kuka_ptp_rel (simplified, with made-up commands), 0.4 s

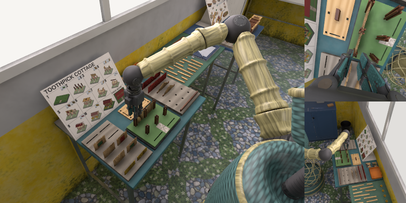R joints 122 32 61 111 -68 -73 -27, 672 -57 141, 0 0 -100, -100 -10 0, 22. Torso joints 509. Camera 193 370 890, 45 -52 -72, -74 -68 3

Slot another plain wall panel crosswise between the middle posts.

PTP_REL {A1 -1.59, A2 -10.00, A3 2.62, A4 -3.45, A5 1.71, A6 1.73, A7 6.23}
